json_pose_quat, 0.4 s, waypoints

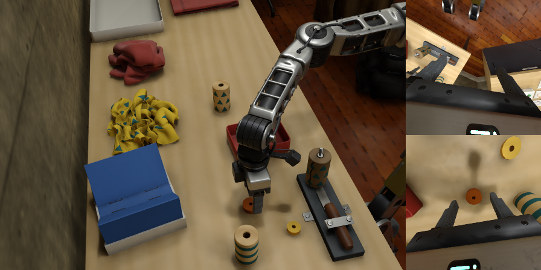R 591 -146 47, 0 0 -100, 31 95 0, 70. L 306 153 352, 0 0 -100, 0 100 0, 110. Base. Camera 917 348 846, -28 -65 -71, -88 46 -7
{"right": {"position": [0.591, -0.146, 0.047], "rotation": [0.002, 0.157, 0.988, 0.001], "gripper": 0.070}, "left": {"position": [0.306, 0.153, 0.352], "rotation": [0.000, -0.001, 1.000, -0.001], "gripper": 0.110}, "base": [0.000, 0.000, 0.000]}

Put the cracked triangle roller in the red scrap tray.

{"right": {"position": [0.525, -0.134, 0.168], "rotation": [0.000, 0.152, 0.988, 0.004]}}
